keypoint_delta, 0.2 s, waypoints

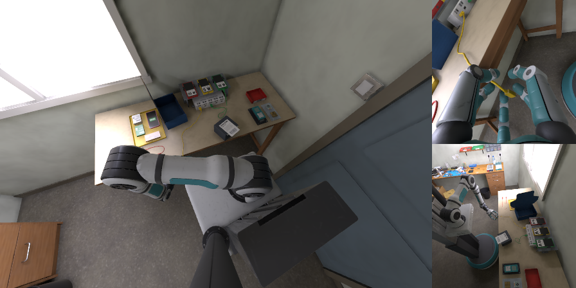R -202 887 329, 29 48 83, -22 88 -43, 36, tips 0 -26 147, 25 -8 147, 15 21 147, -15 21 147, -26 -8 147. Base. Camera 1692, 0 89 47, 100 0 0

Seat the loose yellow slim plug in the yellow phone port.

R501487505494528490492515485t500500500i500500500m501501500r500500500l490495502 B500501500
